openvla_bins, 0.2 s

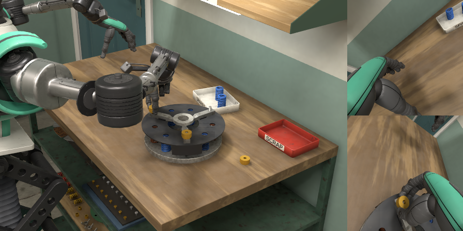R -59 -24 1491, 1 88 47, -23 -45 86, 18, tips 14 29 124, 24 63 125, 5 61 125, -10 41 57, -22 40 52. L -190 -221 1735, 1 88 48, -84 27 -48, 96, tips 15 12 123, 21 -106 124, 4 -106 125, -13 -107 122, -28 -104 102. Base. Camera 796, 0 -87 -48

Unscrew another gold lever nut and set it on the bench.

128 128 128 130 57 90 9 128 128 128 128 128 128 128 128 128 127 129 127 128 128 128 128 128 128 128 128 128 255 128 128 128 128 128 128 128 128 128 128 128 128 128 128 128 128 128 128
